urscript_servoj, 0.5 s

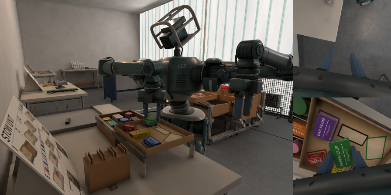R joints 98 8 -91 89 -81 91 72, 423 39 920, -1 0 -100, -15 99 0, 43. L joints 116 73 -100 107 -78 102 -84, 401 372 984, 0 0 -100, -88 48 0, 40. Torso joints 303. Base. Camera 1072 376 1169, -85 -48 -21, -49 87 -1
servoj([1.7146, 0.1417, -1.5841, 1.5493, -1.4189, 1.5857, 1.2614]) # right
rq_move(155) # right
servoj([2.0283, 1.2786, -1.7426, 1.8652, -1.3643, 1.7863, -1.4729]) # left
rq_move(162) # left
set_torso([0.303])
set_base([0.000, 0.000, 0.0000])

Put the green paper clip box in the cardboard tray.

servoj([1.7059, -0.2350, -1.5913, 1.0479, -1.4242, 1.5900, 1.2527]) # right
rq_move(169) # right
servoj([2.0282, 1.2785, -1.7425, 1.8648, -1.3634, 1.7860, -1.4729]) # left
